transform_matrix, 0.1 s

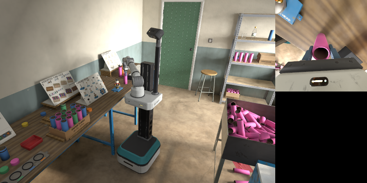R -463 -541 146, 0 0 -100, -60 -80 0, 53. Base. Camera 1540 912 1057, -77 -47 -43, -53 85 1
matrix: 0.801 -0.599 0.001 -0.463 -0.599 -0.801 0.001 -0.541 0.000 -0.001 -1.000 0.146; gripper: 0.053
base: 0.000 0.000 0.000

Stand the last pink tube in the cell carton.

matrix: 0.801 -0.599 0.000 -0.463 -0.599 -0.801 -0.001 -0.541 0.000 0.001 -1.000 0.154; gripper: 0.051
